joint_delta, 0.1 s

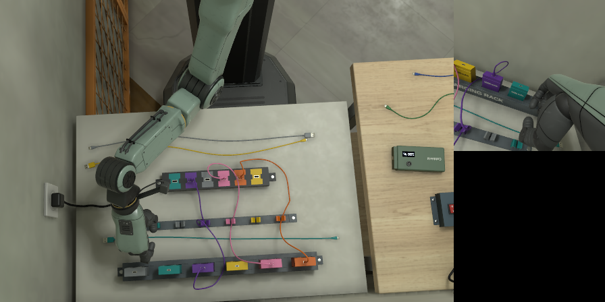R joints 38 17 104 26 -91 -17, 581 -238 955, 4 21 -98, 99 -16 0, 9, tips 22 36 129, 23 77 130, 8 52 89, -13 48 80. Torso joints 697. Base. Camera 627 -53 2269, -20 1 -98, 5 100 0

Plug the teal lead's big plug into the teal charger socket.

R501501500484497535499t500499500i500500500m500500500r500500499 B500500500
